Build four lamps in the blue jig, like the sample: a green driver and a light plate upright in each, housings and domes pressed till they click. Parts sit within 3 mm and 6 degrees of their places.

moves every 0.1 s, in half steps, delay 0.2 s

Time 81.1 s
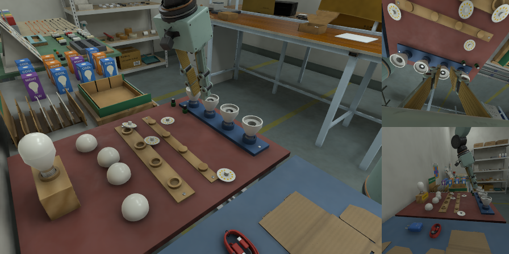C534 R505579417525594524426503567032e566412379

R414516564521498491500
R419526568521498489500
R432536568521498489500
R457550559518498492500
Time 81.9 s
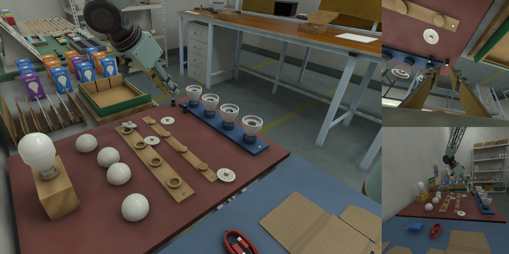C534 R481592443541581542426502567032e535448386

hold
R500500500502500501500
hold
hold
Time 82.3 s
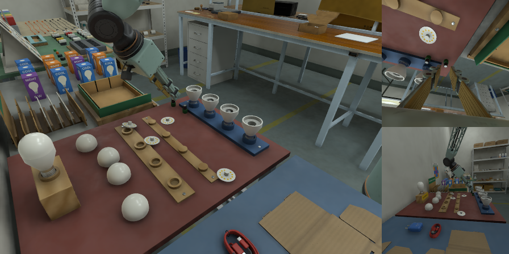C534 R481594443540580544425500567032e535449386

R505510504
R507520509500500500477
R507518509
R504508506
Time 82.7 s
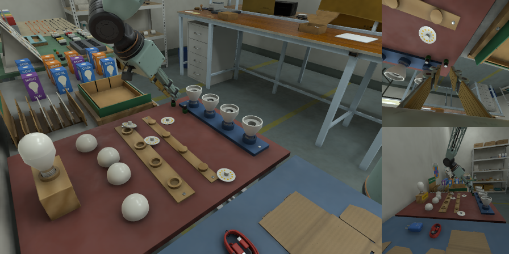C534 R482596444540580545425500567032e535449387

hold
hold
hold
R499484497500500500496
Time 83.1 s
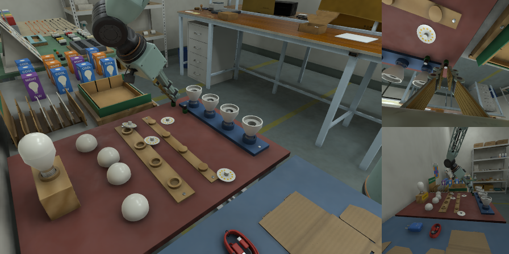C534 R483597445540580545425500567013e535450387

R496466494
R498440493
R505426493
R520414493
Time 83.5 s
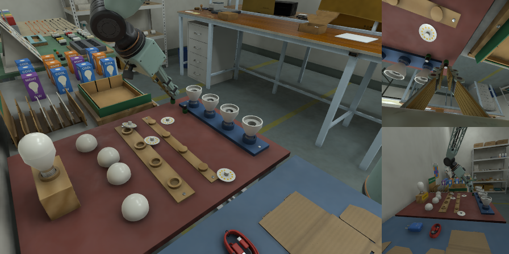C534 R482590444539580545425500566012e537446386

R536414490
R560434488
R575458488
R574490489
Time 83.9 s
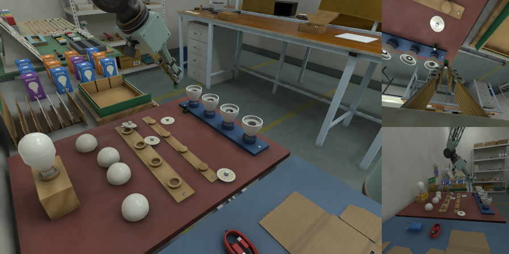C534 R490573442538581545425499566012e547432383

R560512493
R535524498
R513522499
R501514498
